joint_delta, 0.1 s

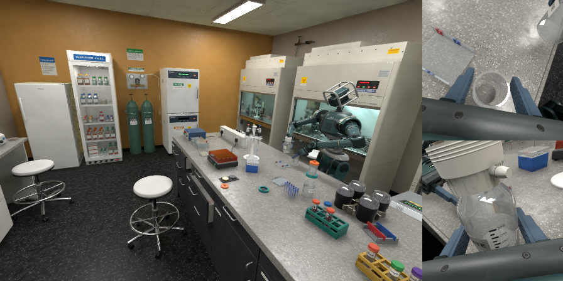R joints 53 46 -88 108 -102 -1 -20, 448 -1 997, 40 88 -24, 91 -42 -1, 68. L joints 76 69 -104 122 -123 28 17, 437 181 975, 46 -51 -73, -75 -66 -1, 59. Torso joints 497. Base. Camera 1199 1814 1616, 0 -95 -30, -100 -1 4

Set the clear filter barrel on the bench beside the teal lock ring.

R499500501501500500500490 L500500500500500500500483
